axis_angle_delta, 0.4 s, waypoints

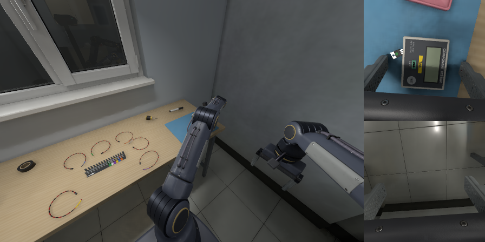R 441 68 155, 0 0 -100, 0 100 0, 110. L 589 528 21, -2 26 -97, 100 9 0, 100. Camera 23 72 619, 45 63 -63, 81 -58 0

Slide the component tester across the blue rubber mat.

right position: -0.1 0.0 0.0; rotation: 0.67 -0.74 -0.02 0.1
left position: 0.0 0.0 0.0; rotation: -0.87 0.45 -0.21 0.5; gripper: 6.0
